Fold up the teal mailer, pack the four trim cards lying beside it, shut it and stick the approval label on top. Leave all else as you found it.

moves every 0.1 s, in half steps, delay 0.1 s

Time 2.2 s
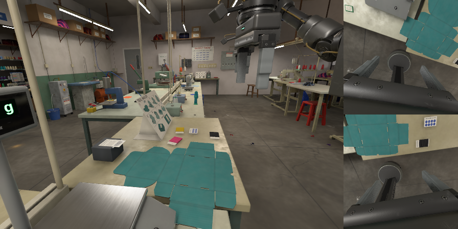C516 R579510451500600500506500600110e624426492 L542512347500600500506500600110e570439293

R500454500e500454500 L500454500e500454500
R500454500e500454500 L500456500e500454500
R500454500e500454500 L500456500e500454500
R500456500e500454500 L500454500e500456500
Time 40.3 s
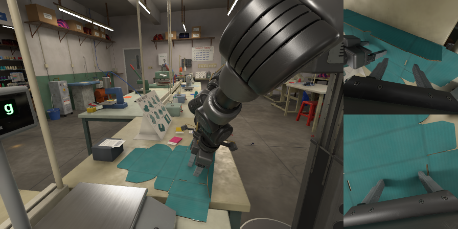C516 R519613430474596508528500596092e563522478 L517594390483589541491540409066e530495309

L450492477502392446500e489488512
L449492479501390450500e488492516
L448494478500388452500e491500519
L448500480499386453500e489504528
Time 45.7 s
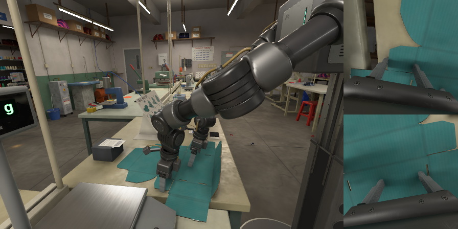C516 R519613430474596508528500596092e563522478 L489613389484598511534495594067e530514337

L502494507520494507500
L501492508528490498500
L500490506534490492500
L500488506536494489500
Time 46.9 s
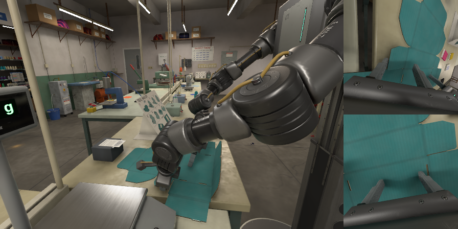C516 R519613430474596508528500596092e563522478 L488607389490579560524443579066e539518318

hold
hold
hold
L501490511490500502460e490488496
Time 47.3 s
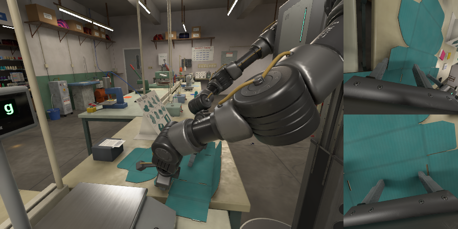C516 R519613430474596508528500596092e563522478 L488606389491579560524443579066e539518318

L506478521479500506460e483480498
L511468542461500511460
L512472556447500515460
L489494557429504514465
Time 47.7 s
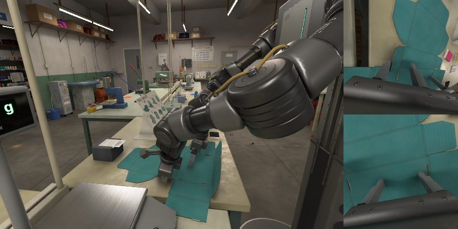C516 R519613430474596508528500596092e563522478 L490602394487588546526459587042e536515318

L464518543421504510500
L462516525442502505500
hold
hold
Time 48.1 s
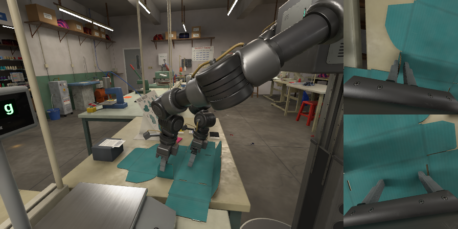C516 R519613430474596507528500596092e563522477 L485604401482598506529499596014e527510348

hold
hold
hold
L497502503
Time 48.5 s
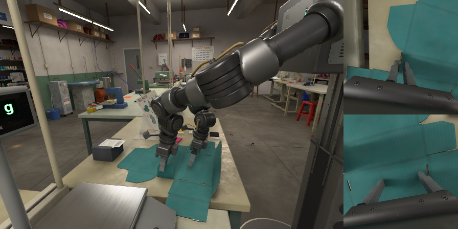C516 R519613430474596508528500596092e563522478 L485603401482598506529499596014e526510348

hold
hold
L497502500500500500496
hold
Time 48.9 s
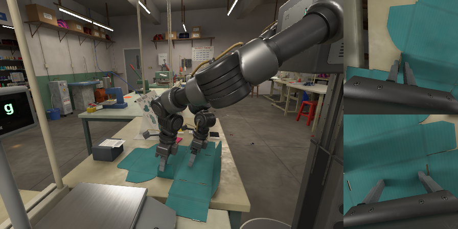C516 R519613430474596508528500596092e563522478 L485603401482598506529499596013e526510348

hold
L499502501500500500497
hold
L499502501500500500497
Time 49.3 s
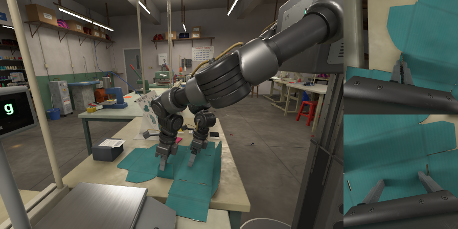C516 R519613430474596508528500596092e563522478 L485603401482598506529500596005e526510348

hold
hold
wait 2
L508494499501500501505
L520486496
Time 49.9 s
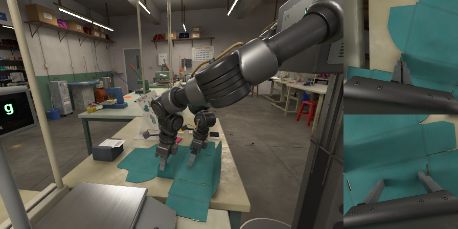C516 R519613430474596508528500596092e563522478 L485603400481598505529500596002e526510349

L534480492503500500500
L543476490503502500505e500494460
L553480488e503496457
L559486488503502500500e506502457
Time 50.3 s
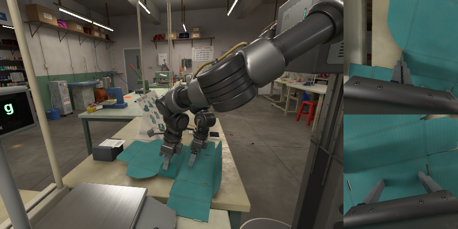C516 R519613430475596507526500597092e563522478 L491600398477597506528501596003e527510339

L563496489503502500500
L563506489503504500500
L563520489501504499505
L560530489501504499500
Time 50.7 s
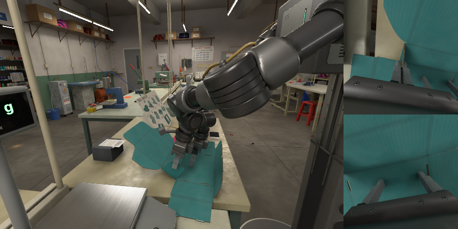C516 R519613430475597507525500597092e563522478 L499599396473596507527501596003e529512333

L555538490
L545544492501504499500
L534546495501504499500
L527548497501504499500
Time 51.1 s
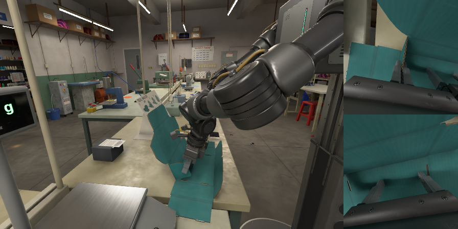C516 R519613430474596507525500597092e563522478 L509604393471595507527501596003e534518328

L517548499
L509550502
L499544504e505510510
L496540504500504494500
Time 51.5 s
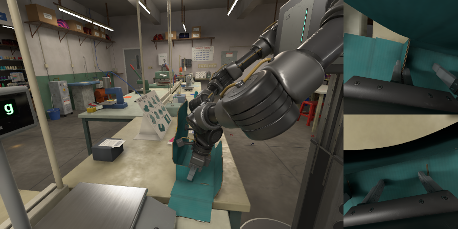C516 R519613430474596507526500597092e563522478 L512610392470595508527500596003e537520327

L496534504498504487500
L496524504496502478500
L496522504493502472500
L496520504493502472500
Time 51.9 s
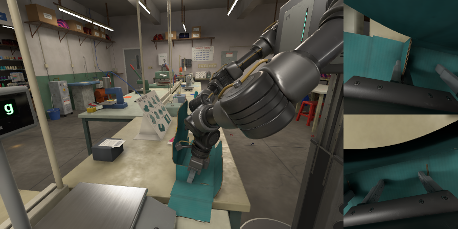C516 R519613430474596507526500597092e563522478 L512613392476597507527500596003e536520330

hold
L495518506498504490500
L495518506
hold
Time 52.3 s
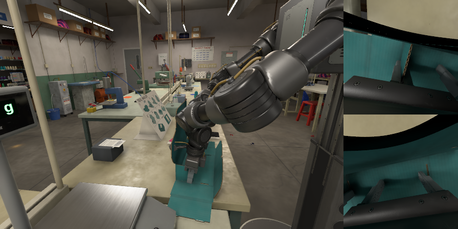C516 R519613430474596507526500597092e563522478 L513613392487599504528500596003e534519335

hold
R507494528503502497460 L495518506500502497490
R516472551501500496460
R520464580499494499460
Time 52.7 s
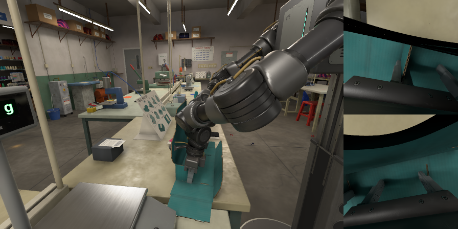C516 R521612433475596508526499596083e563523483 L512613392488599504528500596003e533519335

R525474592494480500460e514486622
R527490602487452502460e532476662
R530494602479424508460e551462687
R532494606475408516462
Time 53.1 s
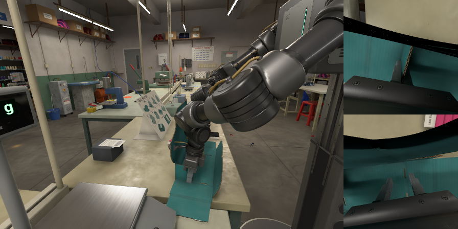C516 R526607449473596497506505600030e568519512 L512613393488599504528500596002e534519335

R527492602473406521500
R501492595473408530500
R470494583472412537500
R437498559474416544500
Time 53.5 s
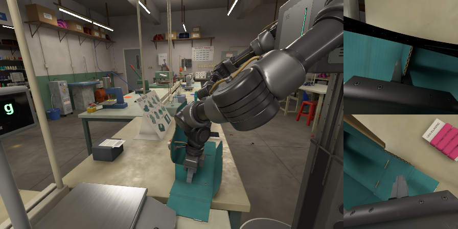C516 R530606466471590468452516586000e580512535 L512613393487599504528500596002e534519335

R419500535476422548500
R416506498479430551500
R427512470482440548500
R449514446488462532500
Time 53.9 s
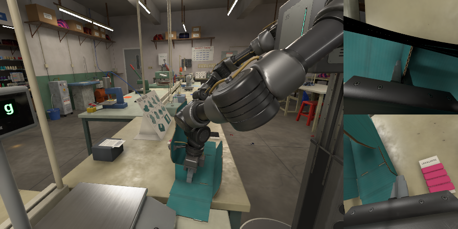C516 R517605474471573439412505548000e580511536 L512613393488599504528500596002e534519335

R470516441
R512512460503500505500e501508496
R547508483510506506500e529496539
R565504493522512514500e548492561
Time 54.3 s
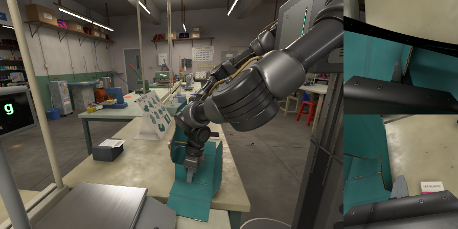C516 R513608463471567431406492532000e577515529 L512613393488599504528500596002e534519335

R563500481531516522500e547502547
R553496459540518527500e532514521
R542492441547520528500e513528488
R524488431554522524500e483534450
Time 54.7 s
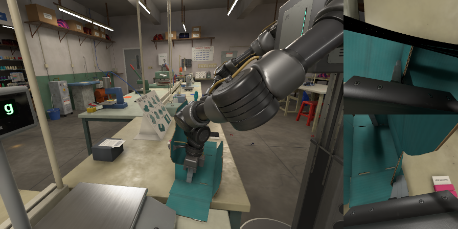C516 R525607459453574451413470538000e583518534 L512613393488599504529500596002e533519335

R507484426558522516500
R489484431554520511500
R474486442549516508500
R462490453542514507500
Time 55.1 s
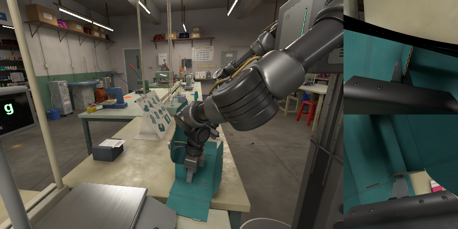C516 R526604446440579486422447534000e576524517 L512613393488599504529500596002e533519335

R452492460536512508500
R449496473527510505500
R448498483519508503500
R458500493
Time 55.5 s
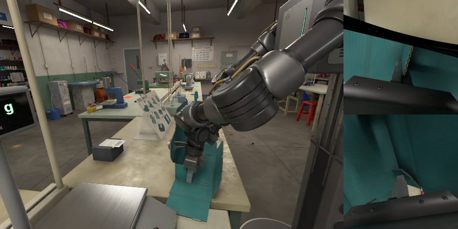C516 R518603439436577508427437527000e572528501 L512613393488599504529500596002e533519335

R470500498
R480500501
R493494499500500500500
R526458491
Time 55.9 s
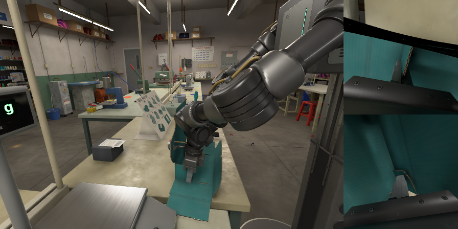C516 R514602439437577511428436527000e571528499 L512613393488599504527500596002e534519335

R557426487
R550436491
R523472499
hold
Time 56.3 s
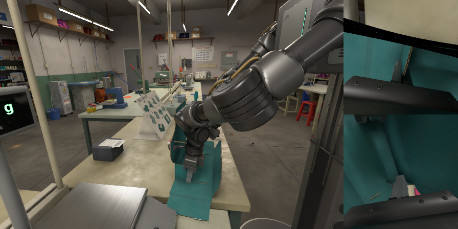C516 R523591437436576510428436526000e577532503 L512613393487599504527500596002e533519335

hold
hold
hold
hold
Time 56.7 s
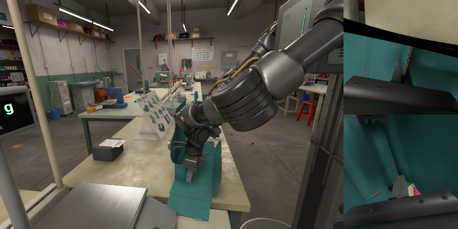C516 R522591437436576511428436526000e576532503 L512613393487599504527500596002e533519336

hold
R494504500
hold
hold
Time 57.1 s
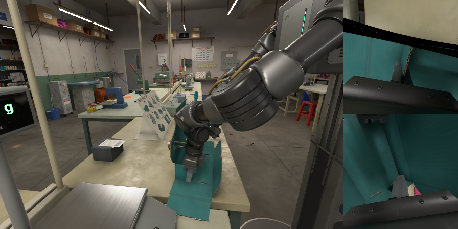C516 R522591437436576511428436526000e576532503 L512613393487599504528500596002e533519335

hold
R527494545485496492540
R559486587471492485540e594512626
R589488616462490480540e631508656 L501518499498502496500
R604494608459490480540e631486645 L501518499497502492500
